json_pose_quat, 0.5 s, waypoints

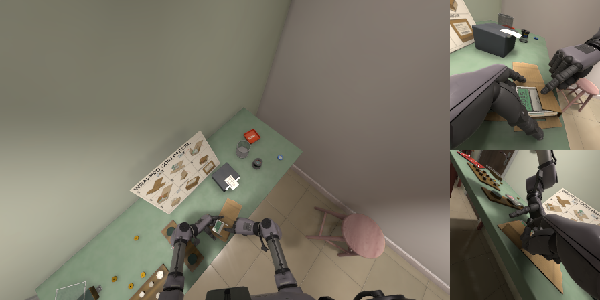R 159 -60 876, 8 33 -94, 21 92 34, 0, tips 33 78 94, 26 110 121, 5 40 64, -11 38 58, -27 36 55. L 174 39 876, -36 -65 -67, -90 42 9, 72, tips 15 12 123, 26 -105 124, 5 -43 74, -11 -40 66, -27 -37 60. Base. Camera 219 -6 1834, 40 -4 -91, -9 -100 0
{"right": {"position": [0.159, -0.060, 0.876], "rotation": [0.019, 0.110, 0.979, 0.172], "gripper": 0.000, "thumb": [0.033, 0.078, 0.094], "index": [0.026, 0.110, 0.121], "middle": [0.005, 0.040, 0.064], "ring": [-0.011, 0.038, 0.058], "little": [-0.027, 0.036, 0.055]}, "left": {"position": [0.174, 0.039, 0.876], "rotation": [0.363, 0.507, -0.759, 0.185], "gripper": 0.072, "thumb": [0.015, 0.012, 0.123], "index": [0.026, -0.105, 0.124], "middle": [0.005, -0.043, 0.074], "ring": [-0.011, -0.040, 0.066], "little": [-0.027, -0.037, 0.060]}, "base": [0.000, 0.000, 0.000]}

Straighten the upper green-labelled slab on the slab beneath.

{"right": {"position": [0.158, -0.062, 0.874], "rotation": [0.019, 0.108, 0.979, 0.175], "thumb": [0.033, 0.078, 0.095]}, "left": {"position": [0.183, 0.053, 0.901], "rotation": [0.336, 0.477, -0.792, 0.178], "thumb": [0.016, 0.013, 0.123], "index": [0.026, -0.105, 0.125], "ring": [-0.012, -0.040, 0.065], "little": [-0.027, -0.038, 0.060]}}
